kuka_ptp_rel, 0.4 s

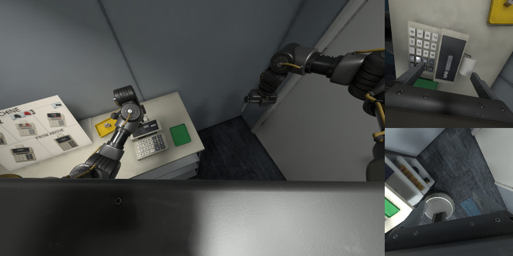R joints 82 35 -104 81 -71 -4 136, 560 -310 991, 0 0 -100, 0 -100 0, 110. L joints 21 12 -22 92 45 -114 88, 508 275 936, 0 1 -100, 92 39 1, 110. Torso joints 926. Camera 115 1 1603, 48 0 -88, 1 -100 0

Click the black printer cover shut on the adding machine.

R: PTP_REL {A1 0.06, A2 -0.11, A3 0.01, A4 0.00, A5 -0.10, A6 0.00, A7 0.12}
L: PTP_REL {A1 -1.36, A2 -2.26, A3 6.16, A4 2.20, A5 -11.83, A6 0.02, A7 6.36}
L: GRIP(110.0)
